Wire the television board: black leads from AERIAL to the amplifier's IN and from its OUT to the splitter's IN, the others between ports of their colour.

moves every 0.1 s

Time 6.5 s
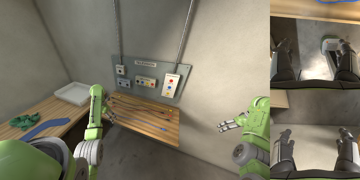C536 R663641331500600500406500533126t518426647i518574647m482574647r482426647e609597280 L445641361500600500594501466126t518574647i518426647m482426647r482574647e454606290 E519536

R499499499 L499500499
R499497499 L499498499
R498492498e500492501 L499492499e500493502
R498485498e499485500 L499485499e500486502
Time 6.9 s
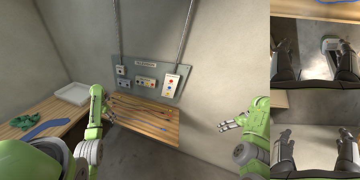C536 R663641331500600500406500533126t518426647i518574647m482574647r482426647e609598280 L445640361500600500594500466126t518574647i518426647m482426647r482574647e454607290 E519536

R498477498e500478500 L499478499e500479502
R498472498e500475501 L499474499e500475502
R499469499e501473502 L499471499e500474502
R499471499e501473501 L499472499e500476502
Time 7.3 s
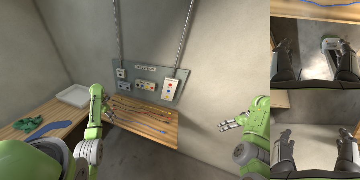C536 R664639332500600500406500533126t518426647i518574647m482574647r482426647e609598280 L445639362500600501594501466126t518574647i518426647m482426647r482574647e454606290 E519536

R498475498e500475501 L499475499e500477502
R498477498e500476500 L500477499e500478502
R499476499e500475501 L500477499e500478502
R499475499e500475501 L499476499e500478501
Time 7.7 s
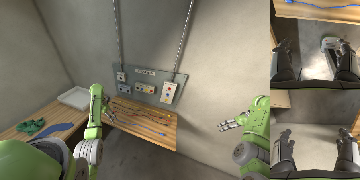C536 R663639331500600500406500533126t518426647i518574647m482574647r482426647e609598280 L445639362500600500594501466126t518574647i518426647m482426647r482574647e454606290 E519536

R498476498e500476501 L499476498e500478501
R498476498e500476501 L499476498e500478501
R498477498e500476501 L499478499e500478502
R499481498e499478500 L499483499e500481502
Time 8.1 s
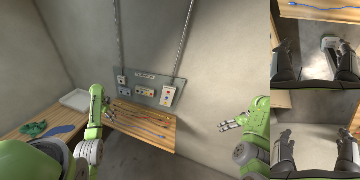C535 R663640331500600500406500533126t518426647i518574647m482574647r482426647e609598280 L445640362500600500594501466126t518574647i518426647m482426647r482574647e454606290 E519536

R499488499e499485500 L499489499
Re500492501
R498499499
hold
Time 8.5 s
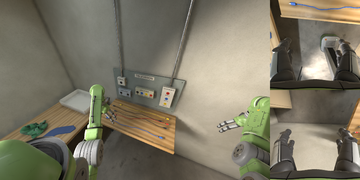C536 R663641331500600500406500533126t518426647i518574647m482574647r482426647e609597280 L445641361500600500594501466126t518574647i518426647m482426647r482574647e454606290 E519536

hold
hold
R499497498500500499500t500504500i500496500m500496500r500504500 L500500500t500495500i500505500m500505500r500495500
R501495499499499496500t500510500i500490500m500490500r500510500 L500501502501499499500t500490500i500510500m500510500r500490500
R505490502498499490500t500512500i500489500m500489500r500511500 L502502507503498496500t500488500i500512500m500512500r500488500
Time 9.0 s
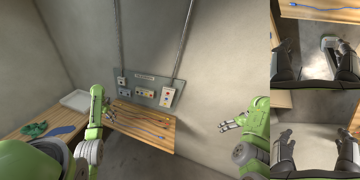C535 R664640332502600499406502533122t518431647i518569647m482569647r482431647e608597280 L446641362500600501594500467121t518569647i518432647m482432647r482568647e454606290 E519536

R509483505496498484500t500510500i500489500m500489500r500511500 L504505513506497493500t500490500i500511500m500511500r500489500
R512473508494497475500t500507500i500489500m500489500r500511500 L507508521509495490500t500493500i500511500m500511500r500489500
R513463509491495466500t500505500i500489500m500489500r500511500 L509510528512493487500t500495500i500511500m500511500r500489500
R510452506488494459500t500505500i500489500m500489500r500511500 L510511534514492485500t500495500i500511500m500511500r500489500
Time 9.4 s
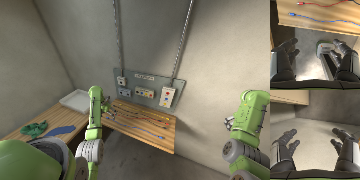C535 R670630335535593492411536527096t518443647i518554647m482554647r482446647e601600285 L449644371513598512596491473095t518557647i518446647m482446647r482554647e452612293 E519536

R504446501485495456500t500506500i500489500m500489500r500511500 L510510537516492484500t500494500i500511500m500511500r500489500
R495441493482495453500t500507500i500489500m500489500r500511500 L510509537517492483500t500493500i500511500m500511500r500489500
R488440486478495452500t500508500i500489500m500489500r500511500 L509507535518492484500t500492500i500511500m500511500r500489500
R480443481474495453500t500509500i500489500m500489500r500511500 L508506534518492485500t500491500i500512500m500512500r500488500
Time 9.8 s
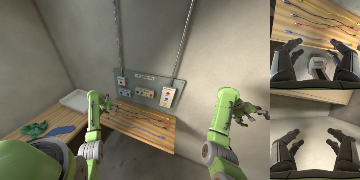C536 R671606332584551479449586505074t518451647i518541647m482541647r482459647e586613287 L455648386532588535594474480074t518549647i518459647m482459647r482541647e450621294 E519536

R475447480472495456500t500509500i500488500m500488500r500512500 L508505532518492485500t500491500i500512500m500512500r500488500
R472453483470494460500t500509500i500488500m500488500r500512500 L507505530518492485500t500491500i500512500m500512500r500488500
R470457487469494464500t500510500i500487500m500487500r500513500 L506505528518491486500t500490500i500513500m500513500r500487500
R469463493469494468500t500512499i500493499m500493499r500507499 L505504527518491487500t500488500i500507500m500507500r500493500
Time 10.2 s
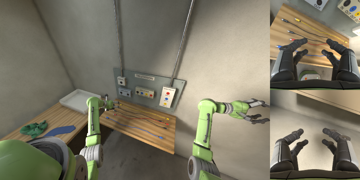C536 R661584326597489480503594465049t518463647i518527647m482527647r482473647e574630277 L458650401543569558590459482048t518537647i518473647m482473647r482527647e449628292 E519536

R469468498470494471500t500512499i500494499m500494499r500506499 L504503525518490487500t500488500i500506500m500506500r500494500
R470471502471494474500t500512500i500496500m500496500r500504500 L502501522518490487500t500487500i500504500m500504500r500496500
R471473504471494476500t500504499i500492498m500492498r500508498 L501501520517489487500t500494498i500511497m500511497r500489497
R472476505472494478500t500519493i500469487m500469487r500531487 L499500518517488487500t500480492i500530486m500531486r500469486
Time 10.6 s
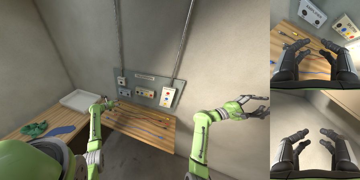C536 R648570328587451501537564433028t518476646i518520646m482520646r482480646e568640265 L459650412544545578583447483025t518522647i518481646m482481646r482519646e450634289 E519536

R472478506473494478500t500503500i500500501m500500501r500500501 L498500515517487488500t500497499i500503499m500503499r500497499
R472480507475495478500t500511497i500489496m500489496r500511496 L496501512516486488500t500502502i500490503m500490503r500510503
R471483508476495479500t500494504i500516506m500513505r500487505 L494501510515485488500i500483507
R470486509477495479500i500511503m500510503r500490503 L492503507513484488500i500491503
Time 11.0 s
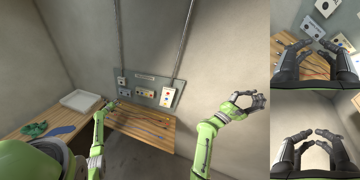C535 R635562332569433528556524420006t518486644i518508643m482508643r482491643e565645255 L457650418534520592576437486020t518519646i518483646m482483646r482517646e452640285 E519536

R468489509477494479500 L489505505511482488500m500497501r500503501
R467493510478493479500 L487509501508481487500
R466498511479493479500 L485511498506480486500
R467505513479492480500 L485514495504480485500
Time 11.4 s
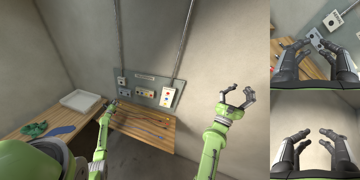C535 R621559338545430555563482425024t518480647i518520646m482519647r482480647e563647248 L451653420510504599566425496024t518520646i518480647m482480646r482520646e455644281 E519536

R468511514478492481500 L485514493503479484500
R468519515477491482500 L485513490503479483500
R470527516476491484500 L485510488504479482500
R473535517475490486500 L485508486505479480500
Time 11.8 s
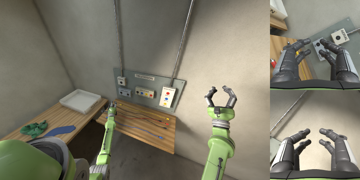C535 R607567346521443579562445444024t518480647i518520646m482520647r482480647e562649243 L444659417482501598545411509024t518520646i518480647m482480646r482520646e457647278 E519536

R476542517474490488500 L485505485507479478500
R478549515473490490500 L485502484509478477500
R480555513472491492500 L484500483510477476500
R482559510471491494500 L483501481510477475500
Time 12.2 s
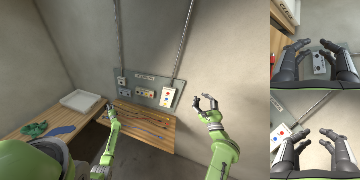C535 R597587353503475597557421478024t518480647i518520647m482520647r482480647e561649241 L437661410453501588511401507024t518520646i518480647m482480646r482520646e460648278 E519536

R483561507470491495500 L482502479510477474500
R484563503469492497500 L482505477510475472500
R484565499468493498500 L483509476510474470500
R485566494467494498500 L484514475510472469500
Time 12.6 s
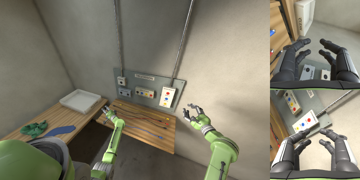C535 R590615355492517598554418519024t518480647i518520647m482520647r482480647e561648241 L429664400429514569472404491024t518520646i518480647m482480646r482520646e461647281 E519536

R485567489467495498500 L486517473509471467500
R485567484466496499500 L489521472508470465500
R486567479465496499500 L492524472508468462500
R486565473465496498500 L496524473507466460500
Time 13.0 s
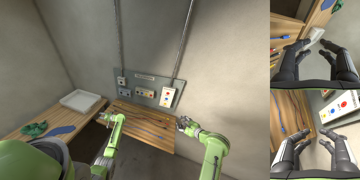C535 R584644349487560579550436558024t518480647i518520647m482520647r482480647e560647242 L424674388420546540440429462024t518520646i518480647m482480646r482520646e462644287 E519536

R486564468464497496500 L500524474506465458500
R486561462464497495500 L506520476505464455500
R488557458464496493500 L511517478503464453500
R491550457466495492500 L515508483502466455500
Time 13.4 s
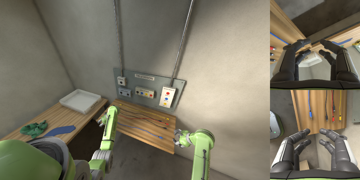C536 R578671333489591539544469584024t518480647i518520647m482520647r482480647e559646244 L427685377450586510438473426024t518520646i518480647m482480646r482520646e458641294 E519536

R493542459470495492500 L517503485501470460500
R496531466476496493500 L515498489500477468500
R498521474483497494500 L512497491499484476500
R500511484490498496500 L507496495499490486500
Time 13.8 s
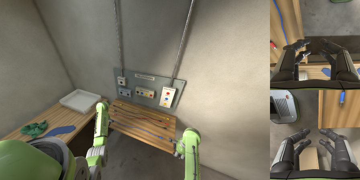C536 R577685318498600505537496593024t518480647i518520647m482520647r482480647e557646244 L435686372493600500460497409024t518520646i518480647m482480646r482520646e452638297 E519536

R500506491495499498500 L503497497500495493500
hold
hold
hold
hold
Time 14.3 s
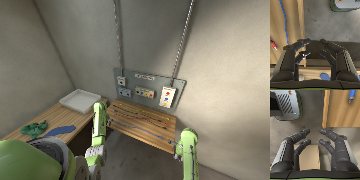C535 R577686316500600500536500593024t518480647i518520647m482520647r482480647e557646244 L436686372499600500464500407024t518520646i518480647m482480646r482520646e451638297 E519536

hold
R501498498 L500498498
hold
L500498498
R500500499
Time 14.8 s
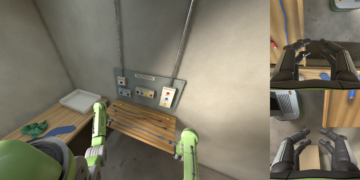C535 R577686316500600501536500593024t518480647i518520647m482520647r482480647e557646244 L436686371499600500464500407024t518520646i518480647m482480646r482520646e451638297 E519536

hold
hold
B505503500
B514509499
B525515498
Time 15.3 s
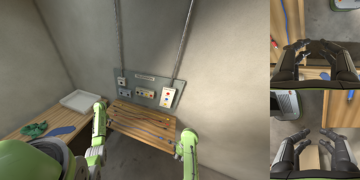C535 R577686317500600501536499593024t518480647i518520647m482520647r482480647e556646247 L436685372499600500464500407024t518520646i518480647m482480646r482520646e450638299 E519536

B534521498
B542526498
B548530497
B552532496
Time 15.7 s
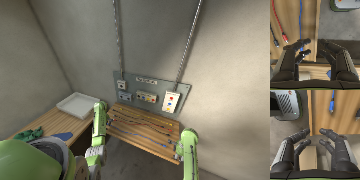C535 R577686317500600501536499593024t518480647i518520647m482520647r482480647e557646245 L436685372499600500464500407024t518520646i518480647m482480646r482520646e450638298 E519536

B553533496
B553532497
L501498497500500500500 B551531497
L501498497 B546528497
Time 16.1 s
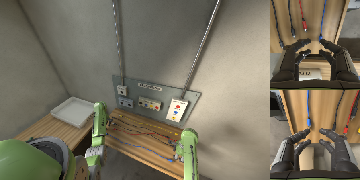C536 R577686316500600500536500593024t518480647i518520647m482520647r482480647e557646244 L436686371499600500464499407024t518520646i518480647m482480646r482520646e451638296 E519536

B540524497
B532519498
B523514499
B512508500
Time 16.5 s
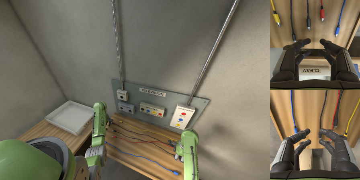C536 R577686314500600500536500593024t518480647i518520647m482520647r482480647e557645242 L436686370499600499464499407024t518520646i518480647m482480646r482520646e451638294 E519536

hold
hold
hold
hold
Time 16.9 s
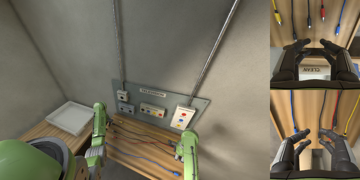C535 R577686316500600501536499593024t518480647i518520647m482520647r482480647e557646245 L436685371499600500464500407024t518520646i518480647m482480646r482520646e451638297 E519536

hold
hold
hold
hold
